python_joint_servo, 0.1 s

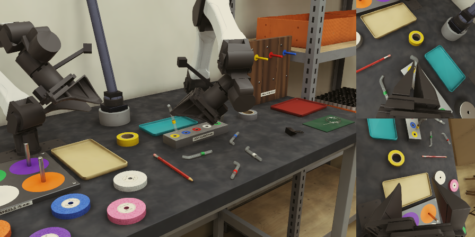R joints 18 -60 146 60 72 107, 191 -160 139, 42 46 -78, 88 0 47, 75. L joints 25 28 95 77 47 63, 274 40 97, -52 -51 -69, -71 71 1, 7. Camera 1050 -548 417, -75 58 -33, 61 79 -1
right.servo_j([0.309, -1.050, 2.542, 1.044, 1.256, 1.862])
right.gripper.move(0.075)
left.servo_j([0.440, 0.495, 1.663, 1.337, 0.822, 1.093])
left.gripper.move(0.007)

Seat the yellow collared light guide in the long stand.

left.servo_j([0.437, 0.509, 1.670, 1.318, 0.806, 1.065])
left.gripper.move(0.000)
